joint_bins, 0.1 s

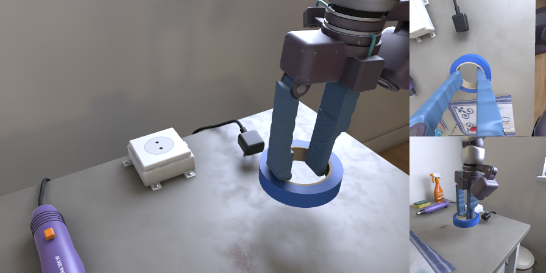R joints -1 16 -2 31 -23 0 -58, 479 2 827, 12 -3 -99, -99 10 -12, 43. Torso joints 269. Camera 775 303 1165, -33 -75 -58, -90 44 -5

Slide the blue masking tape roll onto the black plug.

132 128 125 126 126 132 129 99 128
